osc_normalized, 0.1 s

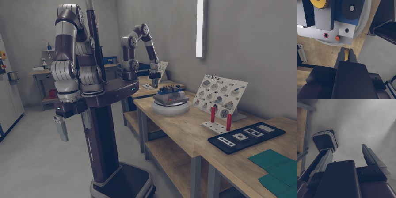R 269 -479 255, 0 0 -100, 0 -100 0, 94. L 121 462 195, 0 0 -100, -62 -78 0, 15. Base. Camera 783 -824 537, -48 83 -30, 87 48 -6

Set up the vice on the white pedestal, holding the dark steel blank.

[0.001, -0.002, -0.001, 0.000, 0.000, 0.000, -1.00, 0.119, -0.024, 0.084, 0.000, 0.000, 0.000, 1.00, 0.000, 0.000, 0.000]
